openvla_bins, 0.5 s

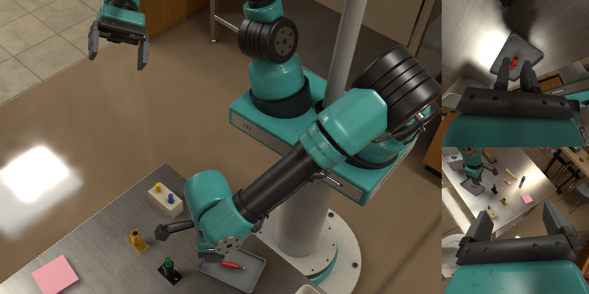R -215 -190 1090, 1 95 -31, -89 -14 -44, 94. L -14 220 1098, 4 67 74, 6 -74 67, 22. Camera 1043, 1 -66 -75

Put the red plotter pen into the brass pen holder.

128 128 128 128 128 128 255 137 131 134 130 147 133 60
